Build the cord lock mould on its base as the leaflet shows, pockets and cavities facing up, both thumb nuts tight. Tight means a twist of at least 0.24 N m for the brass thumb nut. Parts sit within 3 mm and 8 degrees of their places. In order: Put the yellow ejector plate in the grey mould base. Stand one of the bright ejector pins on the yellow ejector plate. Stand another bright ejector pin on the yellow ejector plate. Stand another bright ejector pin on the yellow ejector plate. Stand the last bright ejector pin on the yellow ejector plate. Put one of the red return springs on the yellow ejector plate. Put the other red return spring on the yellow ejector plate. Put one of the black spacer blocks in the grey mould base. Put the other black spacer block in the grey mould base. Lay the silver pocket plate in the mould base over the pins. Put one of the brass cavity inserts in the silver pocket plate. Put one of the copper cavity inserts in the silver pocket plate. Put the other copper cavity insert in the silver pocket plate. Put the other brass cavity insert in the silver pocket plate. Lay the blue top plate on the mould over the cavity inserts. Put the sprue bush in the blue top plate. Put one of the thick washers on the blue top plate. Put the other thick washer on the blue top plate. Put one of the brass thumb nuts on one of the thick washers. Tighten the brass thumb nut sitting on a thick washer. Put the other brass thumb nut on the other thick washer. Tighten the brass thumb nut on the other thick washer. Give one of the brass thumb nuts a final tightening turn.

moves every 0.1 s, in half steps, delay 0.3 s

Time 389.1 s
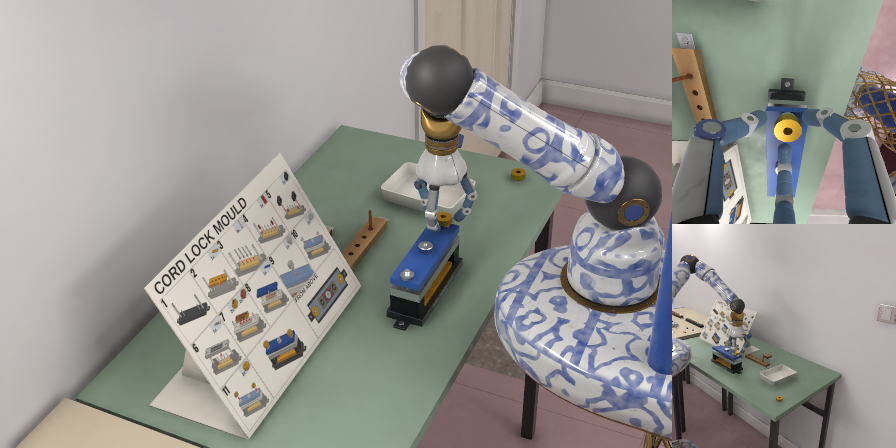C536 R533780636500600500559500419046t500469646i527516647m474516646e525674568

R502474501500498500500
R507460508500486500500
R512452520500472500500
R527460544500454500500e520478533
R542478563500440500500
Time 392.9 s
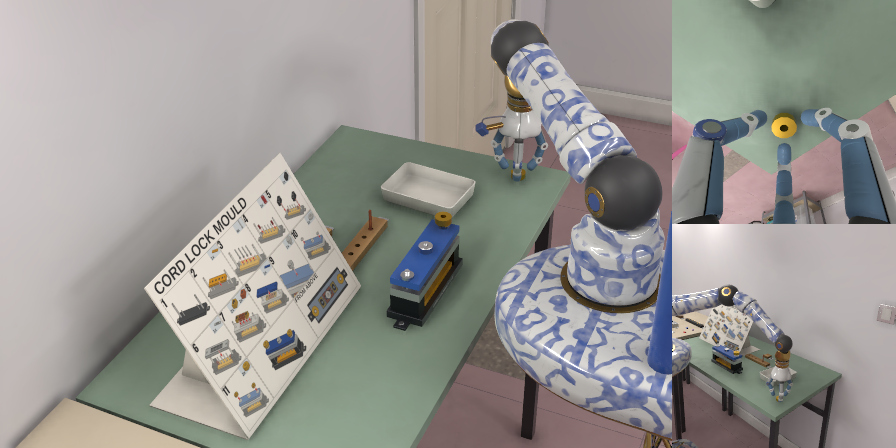C536 R581802709500600500519500598046t500469646i527515647m473516646e565698640

hold
hold
R500500500
hold
hold
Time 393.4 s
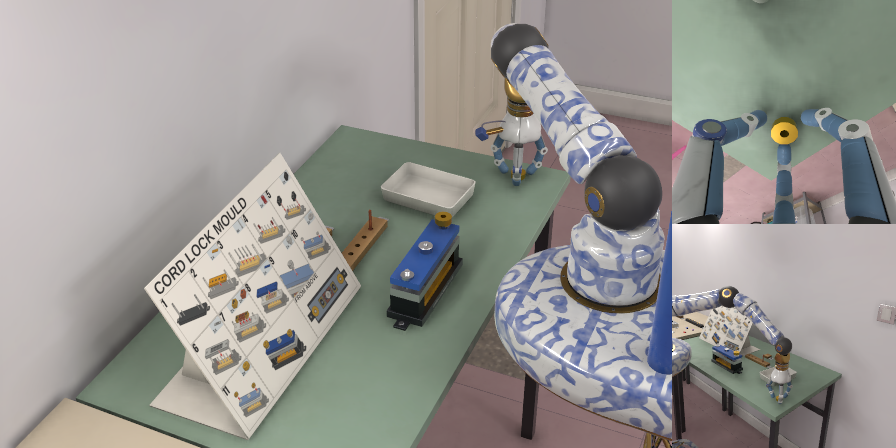C536 R581804709500600500519500598046t500469646i527515647m473516646e565700641

Rt500504500i495498500m504497500
hold
Rt500504500i495497500
Rt500504500i495497500m504498500
Rt500504500i495497500m504498500
Rt500504500i495497500m504498500
Rt500504500i495497500m504497500
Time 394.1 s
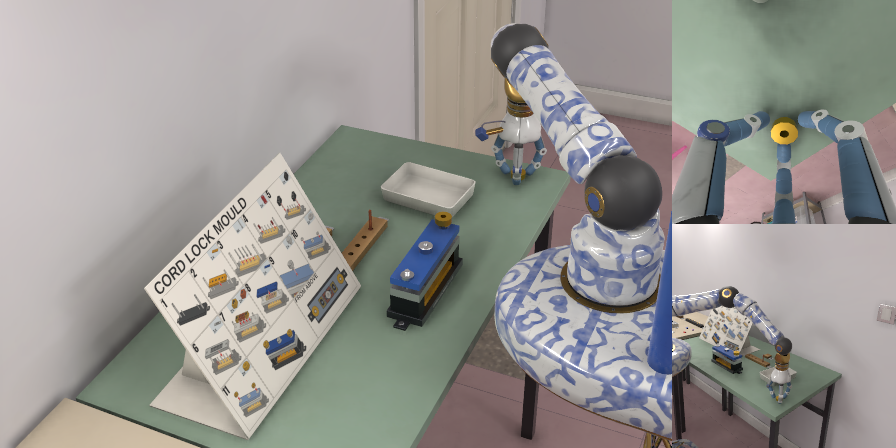C536 R581804709500600500519500598036t500474646i522513647m477513646e565700641

Rt500504500i497499500m500499500
Rt500501500i498499499m501499499
Rt500505497i491495495m508496496
Rt500509496i486492493m514492494
